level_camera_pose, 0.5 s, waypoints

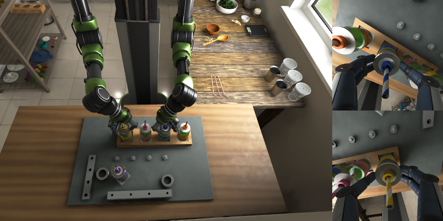R -145 806 374, 0 100 0, -100 0 7, 48, tips 0 -32 144, 12 33 146, -12 33 146. L 44 807 381, 1 100 0, -89 0 -46, 48, tips 0 32 144, 12 -33 146, -12 -34 146. Base. Camera 1808, 5 86 51, 100 -6 0
R464702343500600500400500507048t500500500i500500500m500500500 L511702345501600500411500454048t500500500i500500500m500500500 B500500500

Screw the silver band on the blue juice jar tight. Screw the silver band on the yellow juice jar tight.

R464702343500600499405501532034t500533488i500471491m500472491 L511702345500600500402500478034t500468488i500528492m500528492
